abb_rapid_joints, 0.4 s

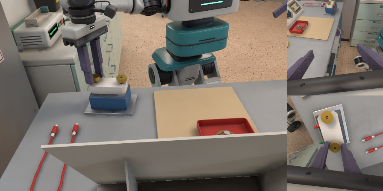R joints 126 79 -106 83 -85 110 -37, 398 -540 103, 0 0 -100, 67 -75 0, 36. L joints 74 48 -44 94 124 -87 141, 451 110 188, -9 -82 -56, -100 4 9, 128. Torso joints 239. Camera 1065 -589 449, -80 24 -55, 32 95 -6
T_ROB_R: MoveAbsJ [126.4,78.8,-106.0,83.4,-85.5,110.4,-37.3], vmax, fine, tool0;
T_ROB_R: g_MoveTo 35.6;
T_ROB_L: MoveAbsJ [74.4,48.1,-44.4,93.6,124.4,-86.9,141.4], vmax, fine, tool0;
T_ROB_L: g_MoveTo 128.0;
Set_torso [238.9];

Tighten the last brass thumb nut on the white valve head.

T_ROB_R: MoveAbsJ [126.3,78.8,-105.8,83.4,-85.4,110.5,-87.3], vmax, fine, tool0;
T_ROB_L: MoveAbsJ [74.3,48.1,-44.4,93.6,124.4,-86.9,141.4], vmax, fine, tool0;
